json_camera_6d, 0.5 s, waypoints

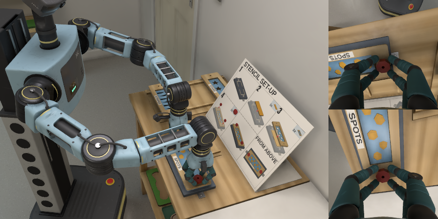R 115 231 1118, 1 76 65, 98 -12 13, 18, tips 19 -17 131, 19 17 131, -19 17 131, -19 -17 131. L 51 109 1262, 0 76 65, -13 -64 75, 18, tips 19 17 131, 19 -17 131, -19 -17 131, -19 17 131. Base. Camera 952, 0 -76 -65
{"right": {"position": [0.115, 0.231, 1.118], "rotation": [-0.175, -0.637, 0.751, 0.985, -0.118, 0.129], "gripper": 0.018, "thumb": [0.019, -0.017, 0.131], "index": [0.019, 0.017, 0.131], "middle": [-0.019, 0.017, 0.131], "ring": [-0.019, -0.017, 0.131]}, "left": {"position": [0.051, 0.109, 1.262], "rotation": [-0.992, 0.082, -0.098, -0.128, -0.643, 0.755], "gripper": 0.018, "thumb": [0.019, 0.017, 0.131], "index": [0.019, -0.017, 0.131], "middle": [-0.019, -0.017, 0.131], "ring": [-0.019, 0.017, 0.131]}, "base": [0.000, 0.000, 0.000]}

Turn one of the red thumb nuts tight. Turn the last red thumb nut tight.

{"right": {"position": [0.115, 0.230, 1.118], "rotation": [-0.002, -0.648, 0.762, 1.000, -0.005, -0.002], "gripper": 0.005, "thumb": [0.019, -0.010, 0.131], "index": [0.019, 0.009, 0.131], "middle": [-0.019, 0.014, 0.131], "ring": [-0.019, -0.011, 0.131]}, "left": {"position": [0.051, 0.109, 1.262], "rotation": [-0.999, -0.024, 0.032, 0.040, -0.649, 0.760], "gripper": 0.003, "thumb": [0.019, 0.009, 0.131], "index": [0.019, -0.009, 0.131], "middle": [-0.019, -0.009, 0.131], "ring": [-0.019, 0.008, 0.131]}, "base": [0.001, 0.000, -0.001]}
